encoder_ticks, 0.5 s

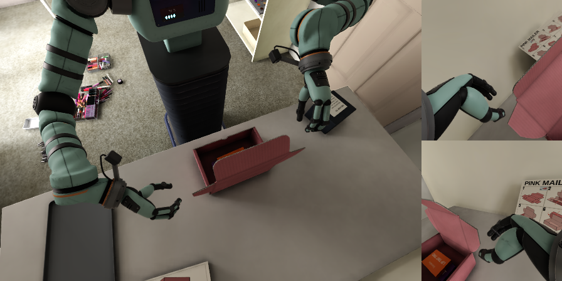R joints 36 47 -14 88 108 -70 41, 557 -204 986, -14 76 -64, 98 18 -1, 31, tips 12 18 104, 17 61 105, 4 61 105. L joints 57 63 -44 126 53 -78 91, 531 148 1078, 41 -18 -89, -89 14 -44, 31, tips 13 -18 105, 18 -61 105, 3 -61 105. Torso joints 270. Base. Camera 656 -141 1473, -38 15 -91, 36 93 0
2458,2577,1890,3050,3280,1255,2516,31,12,18,104,17,61,105,4,61,105,2701,2769,1551,3485,2646,1163,3078,31,13,-18,105,18,-61,105,3,-61,105,270,0,0,2048

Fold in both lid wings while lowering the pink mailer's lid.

2518,2513,1891,2925,3370,1236,2470,31,12,18,104,17,61,105,4,62,105,2738,2824,1538,3262,3013,1334,2771,31,13,-18,105,18,-61,105,3,-60,105,270,0,0,2048
